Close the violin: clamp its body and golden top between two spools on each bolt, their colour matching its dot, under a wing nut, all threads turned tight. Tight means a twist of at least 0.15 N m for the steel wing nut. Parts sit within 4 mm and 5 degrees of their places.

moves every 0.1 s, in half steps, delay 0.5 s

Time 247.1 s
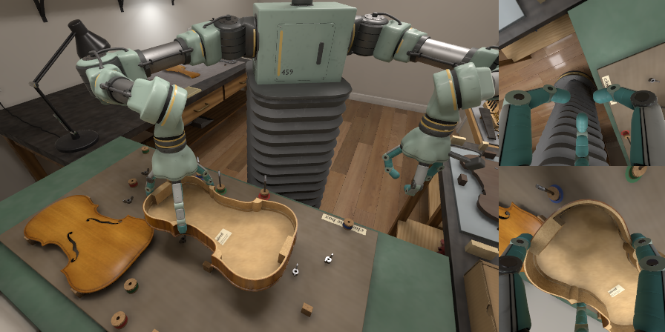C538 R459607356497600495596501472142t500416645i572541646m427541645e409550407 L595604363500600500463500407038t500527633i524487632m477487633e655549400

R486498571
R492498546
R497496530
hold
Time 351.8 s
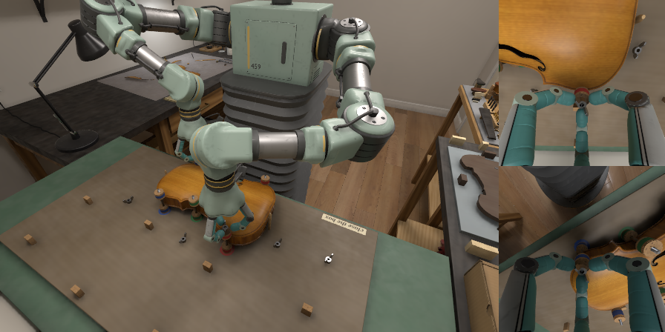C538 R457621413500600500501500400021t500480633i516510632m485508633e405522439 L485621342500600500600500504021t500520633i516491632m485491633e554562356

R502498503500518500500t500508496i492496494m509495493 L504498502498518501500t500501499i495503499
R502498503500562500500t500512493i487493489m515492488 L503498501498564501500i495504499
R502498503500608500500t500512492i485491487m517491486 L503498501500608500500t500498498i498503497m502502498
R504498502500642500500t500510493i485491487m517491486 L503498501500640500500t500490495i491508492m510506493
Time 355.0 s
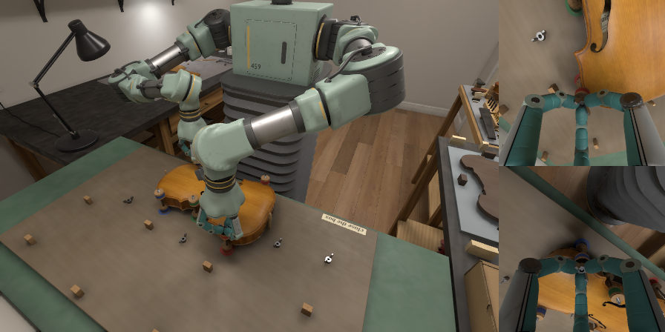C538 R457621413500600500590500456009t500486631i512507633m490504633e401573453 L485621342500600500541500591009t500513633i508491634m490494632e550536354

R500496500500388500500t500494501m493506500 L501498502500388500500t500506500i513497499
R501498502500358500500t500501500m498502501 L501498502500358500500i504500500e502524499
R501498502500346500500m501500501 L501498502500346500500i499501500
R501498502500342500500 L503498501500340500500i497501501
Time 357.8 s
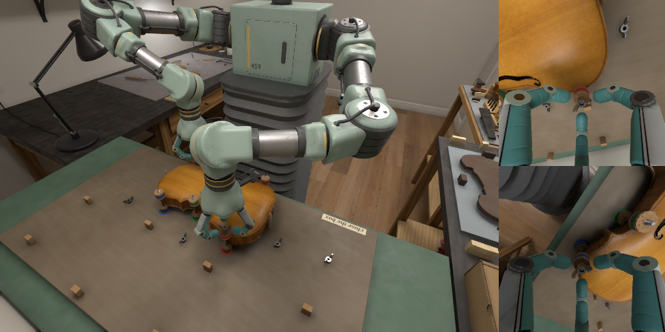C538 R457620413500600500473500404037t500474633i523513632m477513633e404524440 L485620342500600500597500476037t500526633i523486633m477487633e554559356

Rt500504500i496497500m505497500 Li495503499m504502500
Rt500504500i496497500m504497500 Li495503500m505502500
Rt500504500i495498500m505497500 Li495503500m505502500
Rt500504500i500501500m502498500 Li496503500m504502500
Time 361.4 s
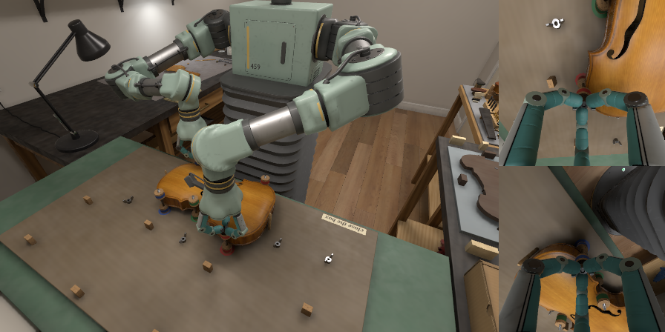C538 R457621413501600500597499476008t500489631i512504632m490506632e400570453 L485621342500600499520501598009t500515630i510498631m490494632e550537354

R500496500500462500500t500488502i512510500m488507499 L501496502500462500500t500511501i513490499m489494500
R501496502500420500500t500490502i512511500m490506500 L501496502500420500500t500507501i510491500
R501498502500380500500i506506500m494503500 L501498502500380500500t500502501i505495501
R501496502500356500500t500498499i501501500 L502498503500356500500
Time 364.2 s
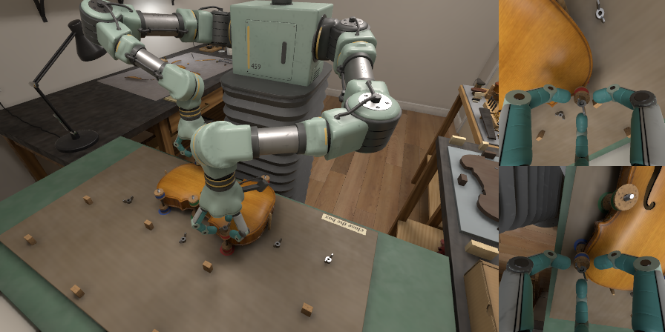C538 R457620413500600500438500421038t500473632i524514632m477513632e402527441 L485620342500600500581500441037t500526633i524487632m477486632e555556355

R502500503501506502500m504498500 L501500502500506500500t500497500i496502500m504503500
R502500503t500502500i496498500m502499500 L501498502500508500500i496502500m504503500
Rt500503501i497498501m499500500 Lt500496500i496502500m504502500
Ri497498501 Lt500496500i496502500m504502500
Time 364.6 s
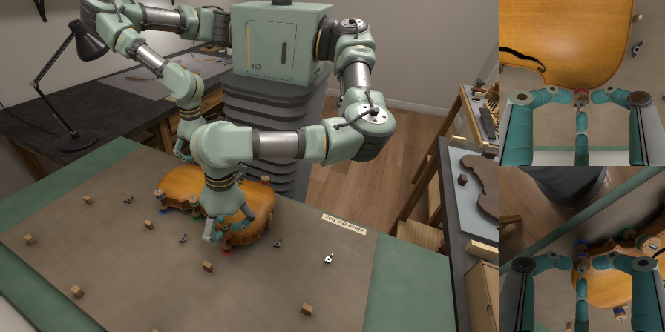C538 R457620413500600500501500400031t500478632i521512632m479512632e406521439 L485621342500600500600500505030t500522633i521489632m480488632e554561356

Rt500504500i496498500 Lt500496500i496502500m502501500
Rt500504500i496497500 Lt500496500i496502500m500499500
Rt500504500i496497500 Lt500496500i496502500
R501498502500502500500t500504500i496497500 L502498503500502500500t500495500i498501500
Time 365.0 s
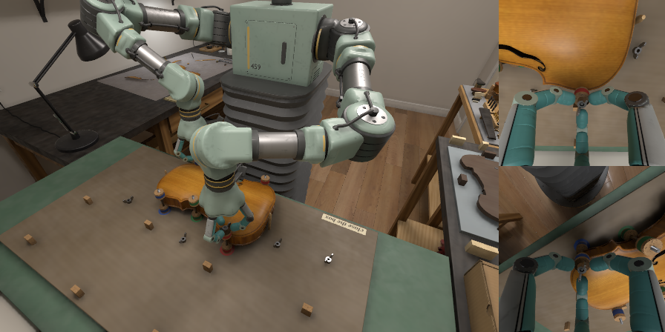C538 R457621413500600500500500400025t500480632i518510632m482511633e406521438 L485621342500600500600500504022t500519633i516491632m484491633e554562356

R501498502499534498500t500504500i495498500 L501498502500534500500t500497498i495503497m506503497
R501498502499582498500t500504500i495498500 L499498503500582500500t500492493i488507490m514508490
R499498503500624500500t500501499i498499499m502498499 L499498503500624500500t500488489i482511484m520511484
R499498503500648500500t500506495i491495493m511493494 L499496503500648500500t500490491i484509486m516507488
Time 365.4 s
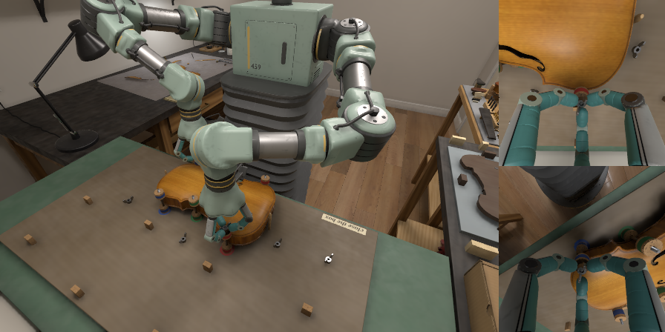C538 R457621413499600500500500400020t500484633i514508633m480511633e406521438 L485621342500600500600500504015t500515633i512493633m485492633e554562356

R499498503500658500500t500511490i485491485m518489487 L501494502498658501500t500492494i487508490m513504491
R499498503500660500500t500513489i482490483m519488485 L501494502498660501500t500491493i485509488m515505489
R499496505500662500500t500513490 L499494503498662501500t500489492i484510486m517505487
R499496505500662500500i483489484m512489489 L499494503500662500500t500488491i483511485m518506486
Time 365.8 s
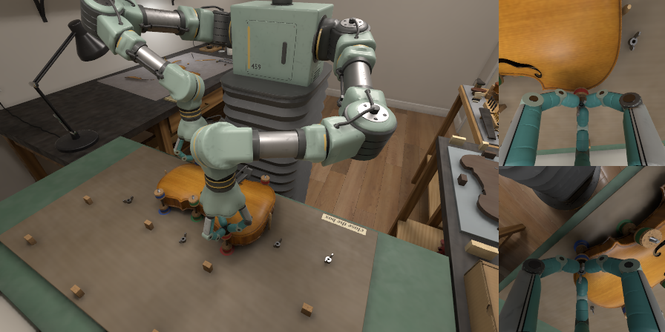C538 R457621413500600500477500403016t500488634i510506634m480512633e405522439 L485621342500600500598500480010t500512632i511494632m487494632e554561356

R499496505500662500500 L499494503500662500500
R500496507501662502500i483488484 L500494504500662500500t500489491
R501496506501662502500 L500494504498662501500
R501496506501662502500 L502494503498662501500
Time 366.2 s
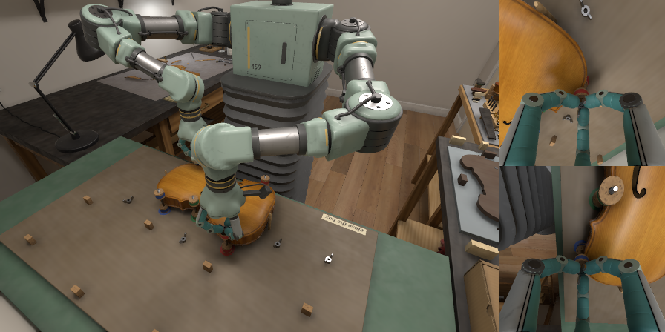C538 R457621413500600500412500452010t500489631i509506632m487510631e402530441 L485621342500600500551500414009t500511631i510493631m487495631e555555355

R501496506500662500500 L502494503498662501500i483512485m519505486
R504496507500662500500 L502494503498662501500
R504496507500662500500 L502494503498662501500
R506494506501662502500i484487483m511489489 L502494503500662500500
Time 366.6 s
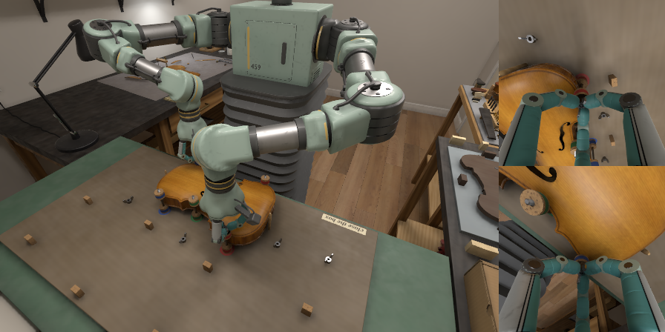C538 R457621413500600500407500536009t500489632i509506632m487510631e399539445 L485621342500600501467501406008t500511631i510493631m488495632e554550354

R505494504501662502500 L502494503500662500500
R506494503500662500500 L504494502500662500500
R505494501500662500500 L504494502500662500500
R505494501500660500500 L503494501500662500500m519504485
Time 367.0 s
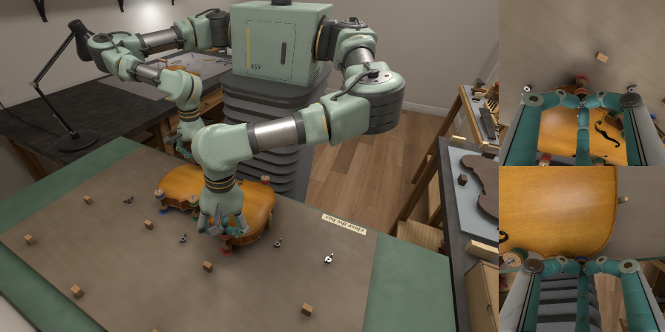C538 R457621413500600500468500595009t500489632i509506632m487510631e397547447 L485621342500600500406500465008t500511631i511493631m488495632e553545354

R504494500500660500500 L503494501500662500500
R504494500500660500500 L503494501500662500500
R504494500500662500500 L503494501500662500500
R503494498500660500500t500512491i485489485m510491491 L503492501500660500500t500490492i485512486m517506486
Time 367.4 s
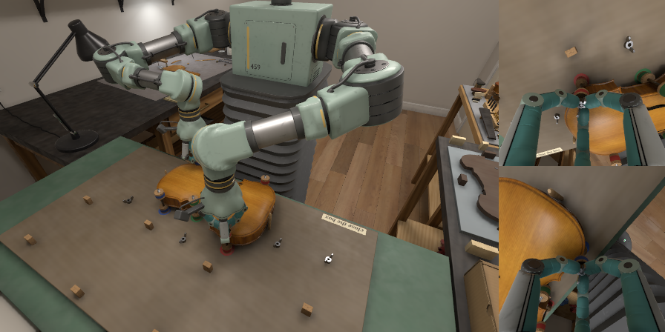C538 R456621413500600500552500585009t500489632i509506632m487509631e397556449 L485621342500600500413500549008t500511631i511493631m488495632e552541354

R502494499499624498500t500506496i493494494m504495496 L502492499500624500500t500495497i492506495m508502495
Rt500499500i500500501m499500500 L502492499500572500500t500501500i499500500m500499500
R502492499498526501500t500498500i501501500m498501500 L500492500500526500500t500502500i501499500m499499500
R501492497498500501500t500497500i503502500m497501500 L501492502500500500500t500503500i503498500m497498500
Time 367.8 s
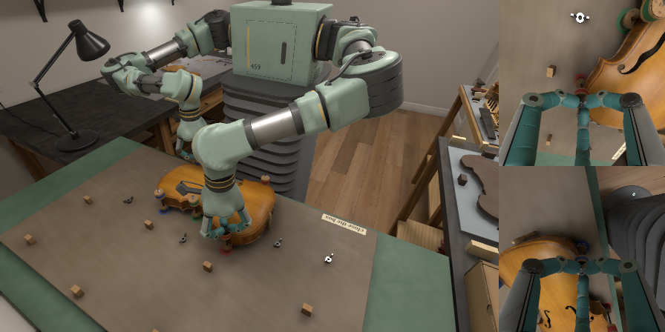C538 R457621414500600500599500515009t500489632i509506632m487509631e398565451 L485621343500600500482500598008t500511631i511493631m488495632e551538354

R499494498500490500500t500496500i503502499m496501500 L501494502500490500500t500503499i504498499m497497499
R500496500500484500500t500489501i511506500m490504501 L501496502500486500500t500511501i509495500m492493500
R501498502500454500500t500488501i512506500m488505501 L501496502500454500500t500512500i510495501m489490500
R502498503500410500500m491504501 L502498503500412500500t500510501m489490500
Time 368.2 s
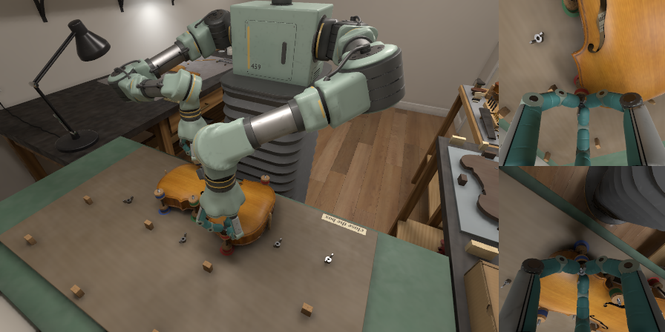C538 R457621414500600500589500454011t500488632i509506633m487510631e400572453 L485621342500600500543500590010t500513632i511494632m487496632e550536355

R502496503500374500500m497500501 L502498503500372500500m495495500e502522499
R502496503500352500500m502498501 L504498502500352500500i502499500m500500501
R501496502500344500500m503498500 L504498502500344500500i501499500
R501498502500342500500 L504498502500340500500
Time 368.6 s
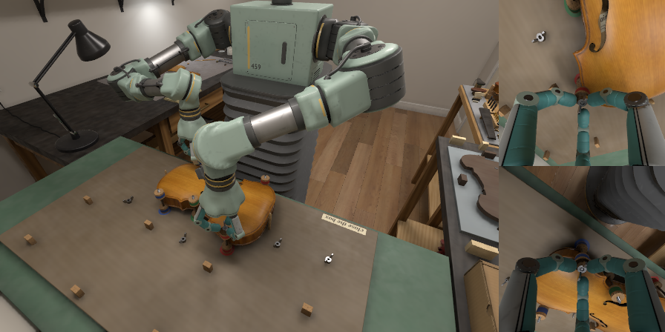C538 R457620413500600500591500459025t500480632i515510632m481513632e400572453 L485620342500600500538500592023t500520632i517490631m482492632e550535354

R501498502500340500500 L501498502501340502500
R501498502500340500500 L502498503501340502500
R501496502500340500500 L501498502500340500500
R503496501500340500500 L504496502500340500500
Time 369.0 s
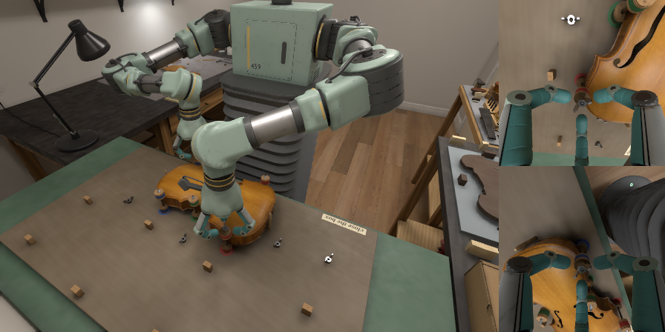C538 R457620413500600500598500522038t500473633i523513632m476514633e399566451 L485620342500600500475500597038t500527633i523487632m475486632e551537354

R503496501500340500500 L501496502500338500500
R501498502500340500500 L502498503500338500500
R501498502500340500500 L501498502500340500500e501534502
R502498503500340500500 L501498502500340500500
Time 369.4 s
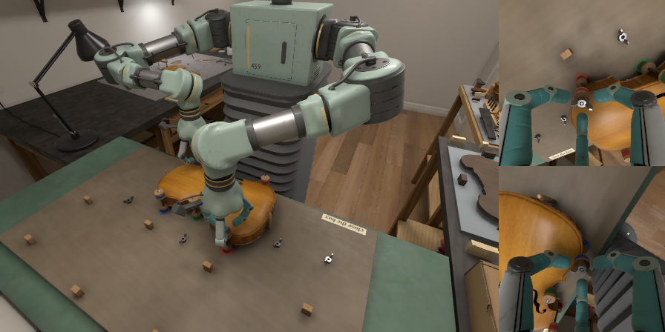C538 R457620413500600500547500589037t500473633i523514632m477513633e397557449 L485620342500600500410500544038t500527633i523487633m476487633e552540354

R502498503500340500500 L504498502500340500500
R502496503500340500500 L503498501500338500500
R501496502500340500500 L502498503500340500500
R501496502500340500500 L501498502500340500500
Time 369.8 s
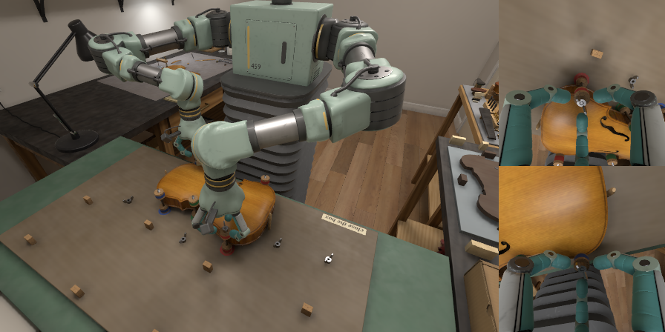C538 R457620413500600500463500593037t500473633i523514632m477513633e397548447 L485620342500600500408500460038t500527633i523487633m476487633e553544354

R501498502500340500500 L501496502500340500500
R501498502500340500500 L501496502500340500500
R501498502500340500500 L501496502500338500500
R501498502500340500500e522446482 L502498503500338500500
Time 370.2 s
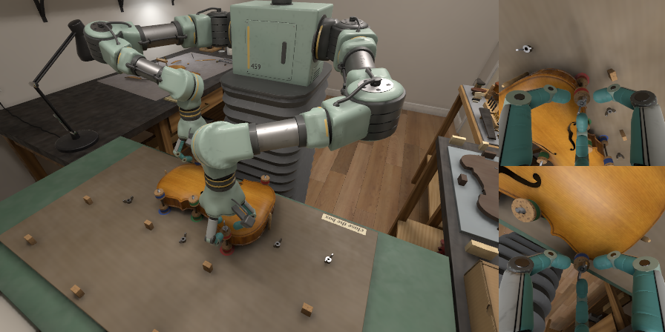C538 R457620413500600500405500532037t500473633i523514632m477513633e399540445 L485620342500600500471500404038t500527633i523487633m476487633e554549354

R501498502500340500500 L502498503500340500500
R501498502500342500500t500502500i499499501m501499500 L502498503500342500500t500498500i499501500m502501500
R501498502500378500500t500505500i496498501m504497500 L501498502500378500500t500495500i496502500m505502500
L501500502500428500500
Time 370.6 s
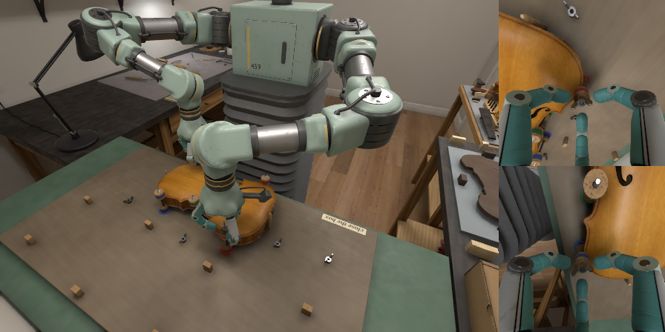C538 R457620413500600500414500448037t500473633i523514632m477513633e401532442 L485620342500600500554500416038t500527633i523487633m476487633e554553354

R501500502500474500500t500504500i495497500m504498500 L501500502498474501500t500496500i496502500m505503500
R501500502500500500500t500503500i495497500m504498500 L501500502498500501500t500497500i496502500m505503500
R501500502500508500500t500503500i495497500m504498500 Lt500497500i496503500m505503500
Rt500498500i495497500m504498500 L501498502500506500500t500497500i496503500m505503500
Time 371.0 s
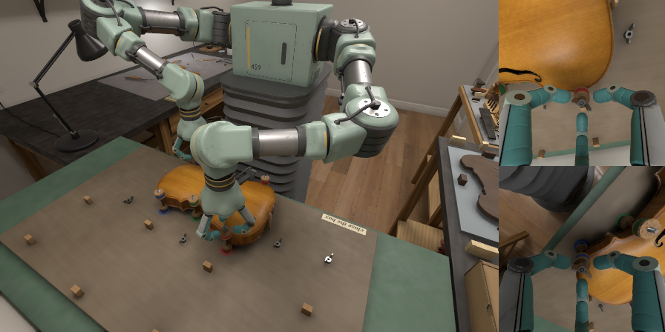C538 R457620413500600500483500401036t500474633i523513633m477513633e404524440 L485620342500600500599500486036t500526633i523487632m477487633e555558355

Ri495497500m504497500 Lt500496500i501500500m505503500
Ri495497499m504497500 L503498501t500496500m505503500
Ri495497500m504497500 Lt500496499m505503499
Ri495497500m505498500 Lt500495499m505503499
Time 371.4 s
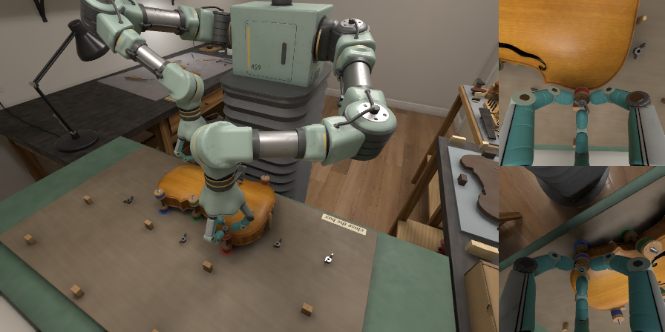C538 R457621413500600500502500400025t500479633i517510633m482510633e406521439 L485621342500600500600500505025t500521633i518489633m483490633e555561356

Ri500500499m505498500 Lt500496500m501500500
R502498503500506500500t500504499i497498497m503499498 L502498503500506500500t500496500m500500499
R500498504500544500500t500510495i490494491m510495492 L502498503500544500500t500499499i497502498m503502497
R502498503500590500500t500511494i487493490m511494490 L502498503500592500500t500495495i489506493m511507491
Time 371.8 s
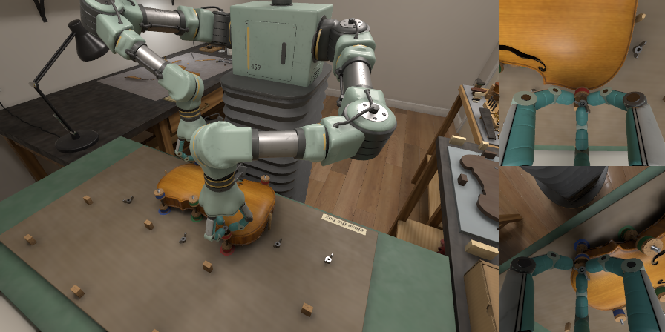C538 R457621413500600500500500400019t500477633i512507633m487507633e405522439 L485621342500600500600500503018t500517633i518489633m488493633e554560356

R502498503500630500500t500510494i487492490m512493490 L502498503500630500500t500491492i485509489m516510487
R502496503500650500500t500511494i485491488m514492488 L502496503500650500500i485510490m516509488
R503496505500658500500 L503496505500658500500t500489492i491508494m516511486
R503496505500660500500t500509494i483490486m516493486 L505496504500662500500t500487491i492508495m517512484
